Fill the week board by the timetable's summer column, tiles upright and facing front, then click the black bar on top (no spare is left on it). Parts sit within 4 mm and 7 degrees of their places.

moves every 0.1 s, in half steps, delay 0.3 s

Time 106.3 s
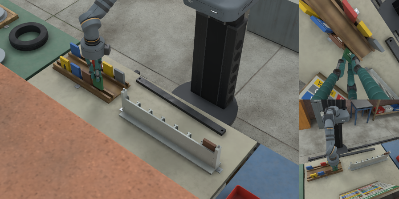C547 R436835602497600498564503577019e478734638

R532434465482500519500
R544444456486498512500
R554452447491498504500
R559468441494500500500
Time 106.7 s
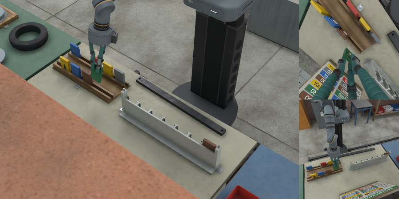C547 R439818598480597483562525574019e489714644

R559480441495500497500
R548490455497498497500
R535494466499498496500
R516500483
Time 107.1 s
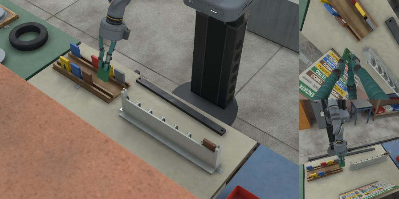C547 R450808588475594476560535572019e500706643

hold
R500500500498500500500
hold
hold
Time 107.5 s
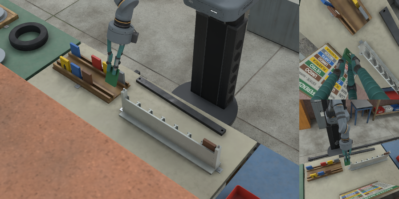C547 R458806580477594475560534572019e504706639

hold
B500506500
B500516500
B500528500
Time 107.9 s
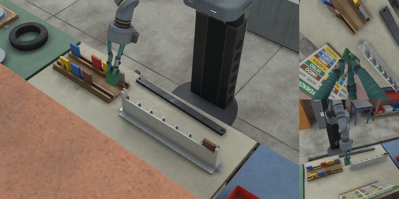C547 R458806580477594474560535572019e504706640

B500539500
B500548500
B500556500
B500561500
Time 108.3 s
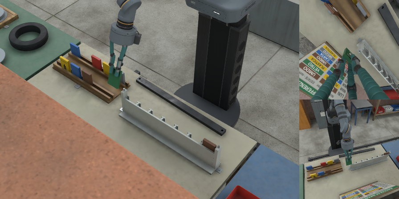C547 R462806576477594473560535572019e509706636

B500565500
B499565501
B499565501
B500562500
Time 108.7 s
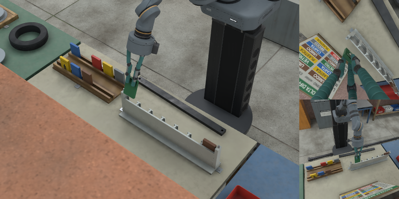C547 R481806561477594474560535572019e527706621

B500556500
B500548500
B500539500
B500530500
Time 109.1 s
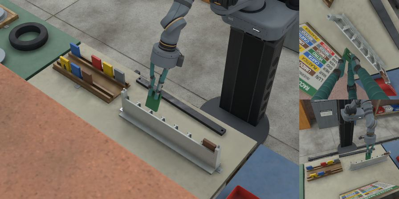C547 R503806543477594474560535572019e549706603

B500519500
hold
hold
hold
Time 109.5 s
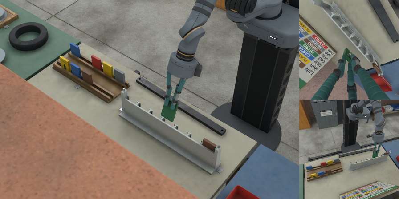C547 R517806531477594474560535572019e562706591

hold
hold
hold
hold
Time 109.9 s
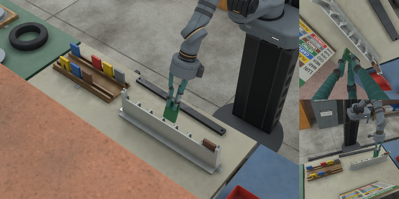C547 R517806531477594474560535572019e564706590

hold
hold
hold
R512498491500500498500
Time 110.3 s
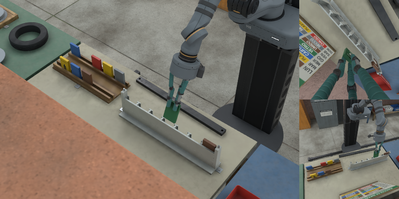C547 R518806530477594474560535572019e564706590

R524496479501500496500
R537496468506500492500
R546500461513500486500
R551506458518500483500
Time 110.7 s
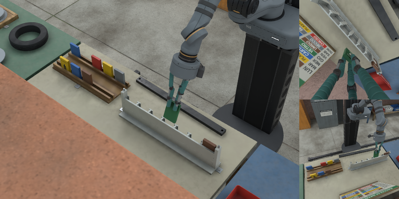C547 R519806530478594474560535572019e564706590

R553512457520500482500
R552524460522500482500
R548536463523500484500
R533546475517500487500
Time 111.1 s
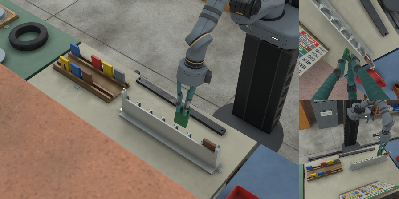C547 R529806522487598482563522575019e566710581

R515546488511500493500
R503534497503500497500
R500520500
R500508500
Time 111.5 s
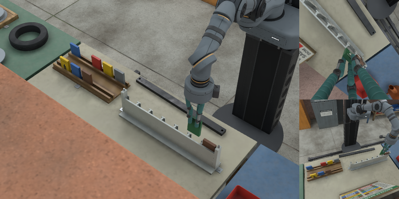C547 R539813514499600498564502577019e567725566

hold
hold
hold
R500504502
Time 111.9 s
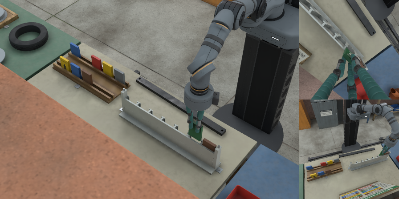C547 R539819514500600500564500577019e566729564

R502510501
R502514500
R500514500
R500520500
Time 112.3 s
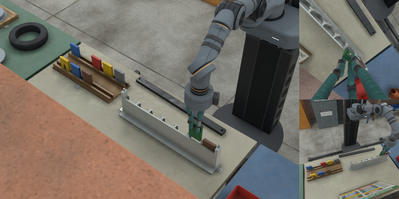C547 R539819514500600500564500577019e566729564

R500526500
R500532500
R500536500
R500536500
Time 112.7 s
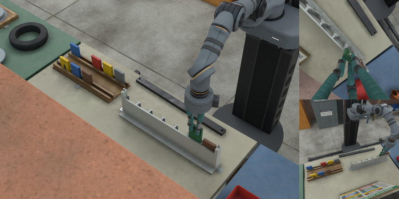C547 R539823514500600500564500577019e566731563

R500532500
R500526500
R500518502
R500508500
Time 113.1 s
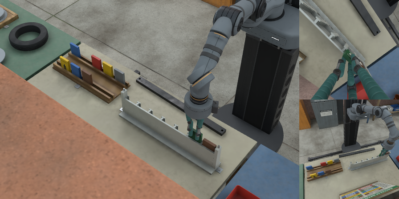C547 R539831514500600500564500577019e565734562

hold
hold
R500502498500500500540
R498502499500500500540
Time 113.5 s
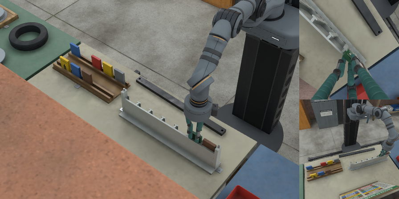C547 R539834514500600500564500577019e565736561

R498500499500500500540
R500496498500500500540
R500482498500500500538
R498468500
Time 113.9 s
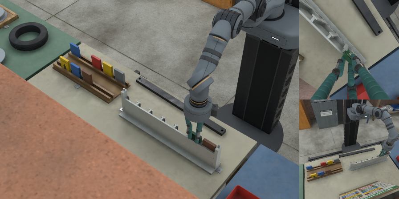C547 R539834514500600500564500577026e565737561

R495452503498500500500
R486442510495500503500
R468448527486500510500
R451462542479500514500
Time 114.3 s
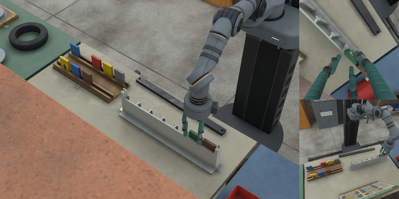C547 R539829514500600500564500577061e565735562

R443476550477500516500
R445486549478500518500
R446492547480500520500
R446492547486500518500
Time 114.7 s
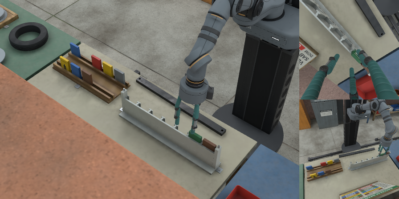C547 R531820520492599488563515576068e564721572

R455496541493500512500
R466500529497500505500
R481500515
R495500503
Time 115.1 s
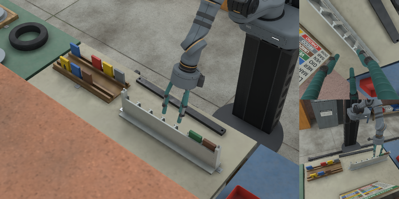C547 R518818531478594475560533573068e561711585

hold
hold
hold
B500496500
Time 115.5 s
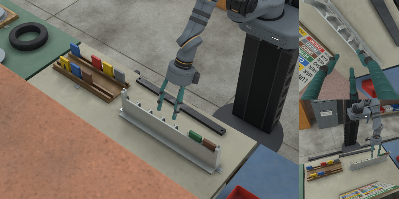C547 R515818533477594474560534572068e559710588

B500489500
B500480500
B500472500
B500465500
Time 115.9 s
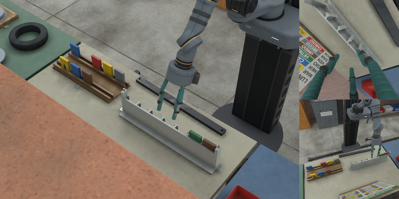C547 R515818534477594474560534573068e558710588

B500458500
B500452499
B500446499
B501441500
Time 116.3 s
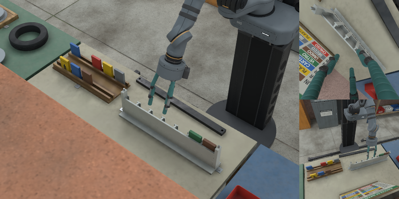C547 R504818542477594474560534573068e550710596

B501436500
B500433500
B500431500
B500430500
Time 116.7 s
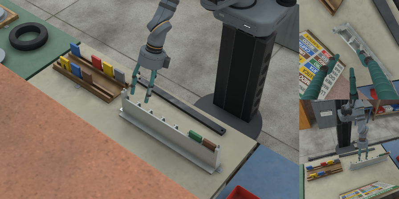C547 R486818558477594474560534572068e532710610

B500429499
B500430499
B500431500
B501433500
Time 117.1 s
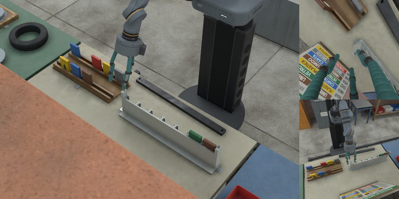C547 R462818577477594474560534572068e509710630

B501436499
B500439499
B500445500
B500451500
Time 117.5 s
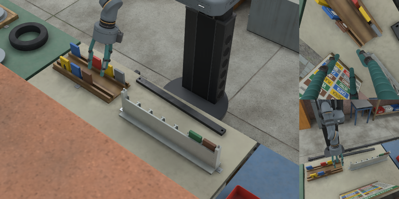C547 R439818597477594474560534572068e486710649

B500457500
B501463500
B501470500
B500478500
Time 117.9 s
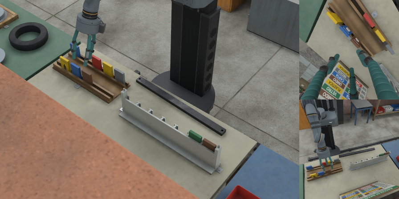C547 R421818612477594474560534572068e467710665

B499487500
B500495500
hold
hold
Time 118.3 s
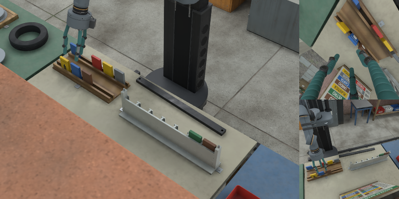C547 R411818620478594474560534572068e456710674

hold
hold
hold
hold
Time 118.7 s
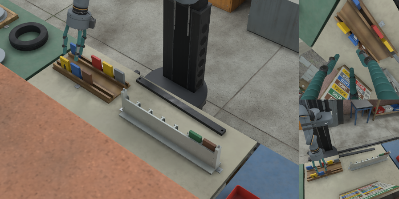C547 R412818619477594475560534572068e455710674

hold
hold
R488502511500500502500
R475504523502500501500
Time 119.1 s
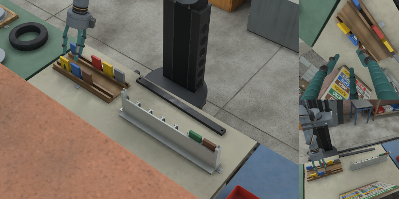C547 R411818619477594474560534572068e455710674

R462508537508500498500
R452514545514502492500
R448524548519502485500
R448532548522500480500
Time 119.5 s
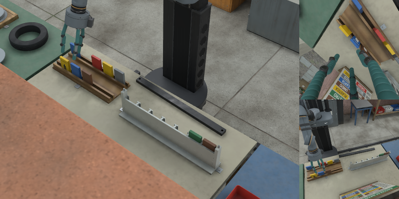C547 R408818623477594476560533573068e454711675

R455544543521500478500
R466556536519500479500
R479560524514500484500
R490554511510500489500
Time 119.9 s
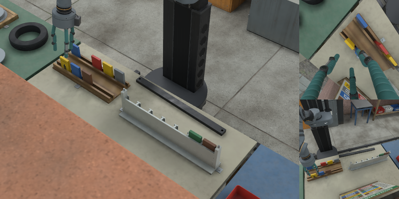C547 R397824633489599490563515576068e444719676

R497538503
R500522500
R500508500
hold
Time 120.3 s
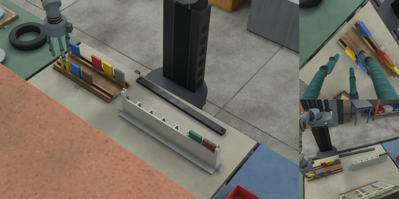C547 R393836637501600500564500577068e434737673

hold
R500514500500500500460
R501528504502502500460
R501532504500502500460
